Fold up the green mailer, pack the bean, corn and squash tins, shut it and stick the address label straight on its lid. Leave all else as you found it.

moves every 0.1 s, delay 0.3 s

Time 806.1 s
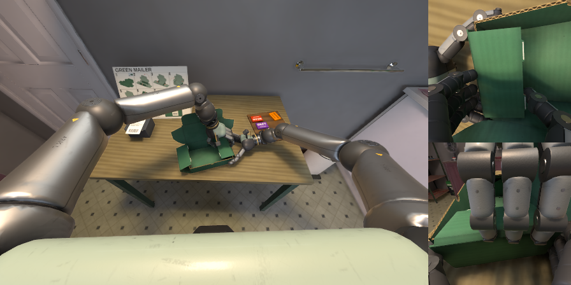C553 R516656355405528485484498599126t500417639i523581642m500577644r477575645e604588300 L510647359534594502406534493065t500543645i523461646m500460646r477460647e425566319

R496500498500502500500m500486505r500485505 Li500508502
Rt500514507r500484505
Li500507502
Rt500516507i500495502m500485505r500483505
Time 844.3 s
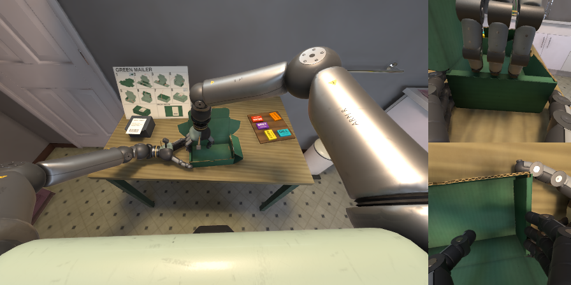C553 R482645353489599503401489494071t500456645i523545647m500544647r477543646e551539323 L469654349597521509510500400126t500579643i523422645m500424646r477426646e377585283

R504511498i500495501m500496500 Lt500495502
Ri500494501m500496500r500500501 Lt500495502m500505502r500505502
hold
Ri500494501m500496500 Lt500493503m500506502r500506502
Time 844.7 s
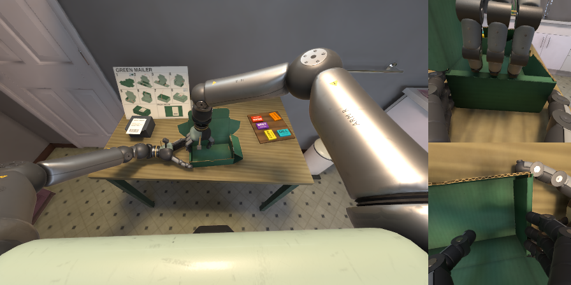C553 R482646353487599503401488494071t500456645i523545646m500544646r477543646e552540323 L469654349597521509509500400126t500578643i523422645m500424646r477425646e377585283

R505511498500500498500i500493501 Lt500488505i500507503m500509503r500509503
R505511498500500500500m500495500 Lt500482506i500510504m500511504r500512504
R505512498500500501500 Lt500482506m500511504
R505513498500500501500 Lt500482506
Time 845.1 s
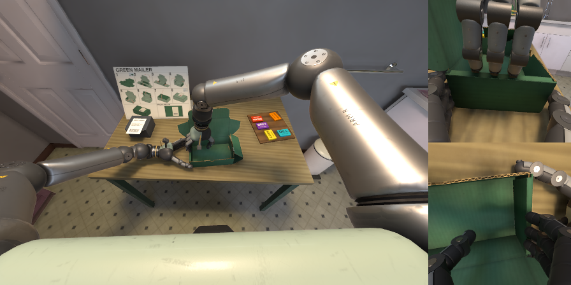C553 R482646353486599503401486494070t500456645i523545646m500544646r477543646e553541324 L469654350597521509509500400126t500578644i523423645m500425646r477426647e377585283

R506513498500500501500i500492502 Lr500512504
R506514498499499501500 Lt500484506i500507503
R506516498499499500500m500495501
R506517497500500498500i500491501
